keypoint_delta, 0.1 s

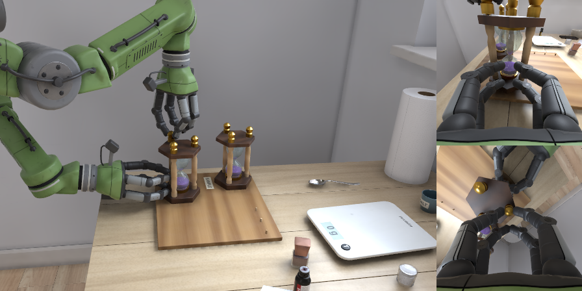R -84 348 861, 0 100 0, -81 0 59, 12, tips 18 -14 146, 18 14 146, -18 6 146, -18 -5 146. L -109 458 812, 95 16 26, 27 -1 -96, 13, tips 18 15 146, 18 -15 146, -18 -15 147, -18 14 146. Base. Camera 506, 1 41 91, 100 -4 0

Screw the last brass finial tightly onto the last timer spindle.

R503500498489501505510501495t500501500i500498499m500498499r500502499 L498507503500505496498505504i500499501m500498500r500500501 B500500500
